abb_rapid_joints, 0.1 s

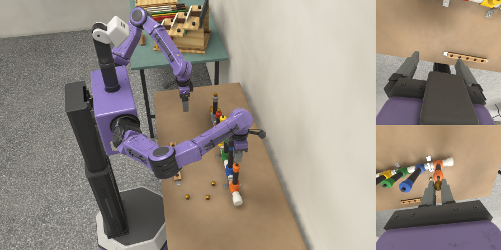R joints 141 64 44 98 74 110 -3, 491 -383 1061, -1 -1 -100, -13 -99 1, 18. L joints 143 23 51 120 -29 -72 81, 380 66 1019, 0 0 -100, -13 -99 0, 94. Torso joints 747. Base. Camera 93 -1251 2146, 16 71 -69, 97 -26 -4
T_ROB_R: MoveAbsJ [141.2,64.3,44.1,97.6,74.5,109.6,-2.9], vmax, fine, tool0;
T_ROB_R: g_MoveTo 17.6;
T_ROB_L: MoveAbsJ [143.1,23.3,51.4,120.1,-29.4,-72.2,81.5], vmax, fine, tool0;
T_ROB_L: g_MoveTo 93.5;
Set_torso [747.0];
Set_base [0.0,0.0,0.0];

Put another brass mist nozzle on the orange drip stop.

T_ROB_R: MoveAbsJ [140.3,64.8,44.2,98.4,74.5,108.1,-1.9], vmax, fine, tool0;
T_ROB_R: g_MoveTo 0.0;
T_ROB_L: MoveAbsJ [143.1,23.5,51.3,120.2,-29.5,-72.2,81.4], vmax, fine, tool0;
